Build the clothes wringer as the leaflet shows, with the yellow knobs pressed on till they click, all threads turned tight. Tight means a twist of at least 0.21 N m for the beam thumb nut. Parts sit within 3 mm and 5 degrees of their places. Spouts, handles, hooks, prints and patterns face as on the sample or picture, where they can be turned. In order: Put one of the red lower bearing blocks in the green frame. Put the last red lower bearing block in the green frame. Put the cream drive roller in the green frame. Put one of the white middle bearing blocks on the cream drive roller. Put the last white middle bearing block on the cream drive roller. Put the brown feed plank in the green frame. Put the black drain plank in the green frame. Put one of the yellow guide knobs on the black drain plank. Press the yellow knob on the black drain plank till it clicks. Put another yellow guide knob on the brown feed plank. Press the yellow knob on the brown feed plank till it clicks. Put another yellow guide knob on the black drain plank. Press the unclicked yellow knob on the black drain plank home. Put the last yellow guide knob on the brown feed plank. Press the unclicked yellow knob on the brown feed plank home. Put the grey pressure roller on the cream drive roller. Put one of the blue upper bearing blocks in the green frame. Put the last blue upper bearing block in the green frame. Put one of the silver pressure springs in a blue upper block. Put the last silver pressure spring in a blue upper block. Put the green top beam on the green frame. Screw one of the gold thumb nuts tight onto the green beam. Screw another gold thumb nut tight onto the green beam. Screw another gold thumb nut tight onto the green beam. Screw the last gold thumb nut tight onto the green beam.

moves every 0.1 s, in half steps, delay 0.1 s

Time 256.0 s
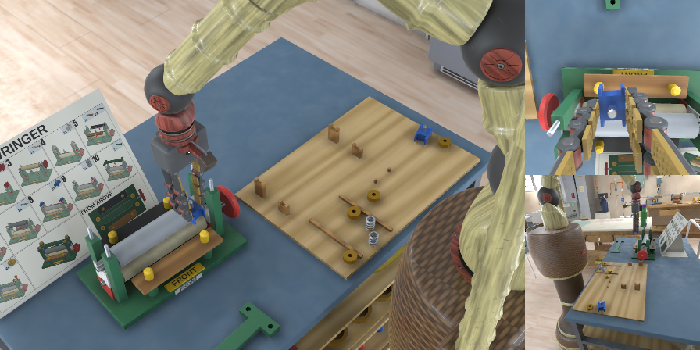C547 R446759482501600500427501431029e519619456

R392450469500504503500
R392450469500504503500
R393454466501504502500
R397476468501504502500
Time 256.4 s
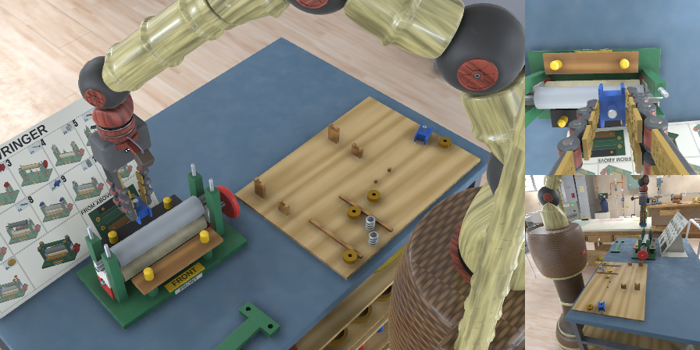C547 R422749475501600501425501434029e509625452

R408516472
R435552480
R472572491
R500566500
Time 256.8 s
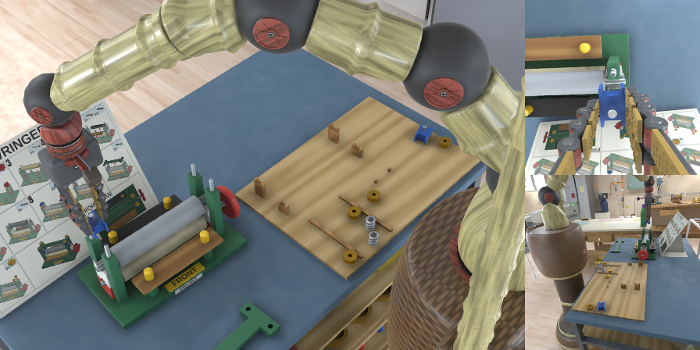C547 R407756471502600501424502435029e499635451

R510548502
R508526501
hold
hold
